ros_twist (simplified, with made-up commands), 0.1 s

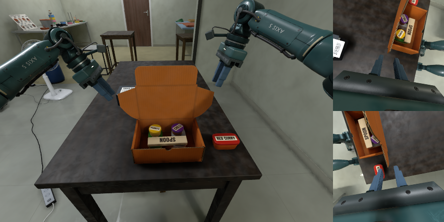R 603 -217 247, 0 24 -97, 100 -2 0, 30. L 601 176 204, 2 -50 -86, -100 -5 0, 30. Base. Head -3 36. Camera 117 -5 469, 81 -4 -58, -6 -100 0

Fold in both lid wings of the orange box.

right_twist: {linear: {x: 0.000, y: 0.000, z: 0.000}, angular: {x: 0.00, y: 0.00, z: 0.00}}
right_gripper: {position: 0.030}
left_twist: {linear: {x: 0.007, y: -0.016, z: 0.010}, angular: {x: 0.00, y: 0.00, z: 0.00}}
left_gripper: {position: 0.030}
cmd_vel: {linear: {x: 0.000, y: 0.000}, angular: {z: 0.00}}
head: {pan: 0.00, tilt: 0.00}
